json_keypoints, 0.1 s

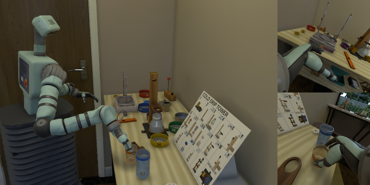R 221 -691 889, 44 -15 -88, -32 -95 0, 32, tips 13 9 105, 13 70 105, 6 37 57. L 334 -22 876, 8 -92 -39, -99 -13 11, 81, tips 13 10 103, 18 -89 104, 3 -90 105. Base. Camera -366 -1604 1570, 53 77 -35, 82 -57 0
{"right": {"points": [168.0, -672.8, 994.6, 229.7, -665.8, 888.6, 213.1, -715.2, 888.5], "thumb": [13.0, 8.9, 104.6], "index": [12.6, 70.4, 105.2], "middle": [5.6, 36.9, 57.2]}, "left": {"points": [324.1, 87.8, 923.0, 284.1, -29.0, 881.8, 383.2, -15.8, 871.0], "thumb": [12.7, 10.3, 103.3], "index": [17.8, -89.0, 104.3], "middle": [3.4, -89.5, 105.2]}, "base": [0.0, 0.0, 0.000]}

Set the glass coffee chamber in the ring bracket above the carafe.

{"right": {"points": [184.2, -666.8, 1021.1, 242.6, -663.7, 914.7, 232.5, -700.0, 914.8], "thumb": [13.9, 24.8, 102.6], "index": [13.7, 54.3, 103.2], "middle": [5.6, 36.9, 55.0]}, "left": {"points": [323.9, 88.2, 923.0, 283.9, -28.6, 881.9, 383.0, -15.5, 871.1]}, "base": [0.1, 0.0, 0.000]}
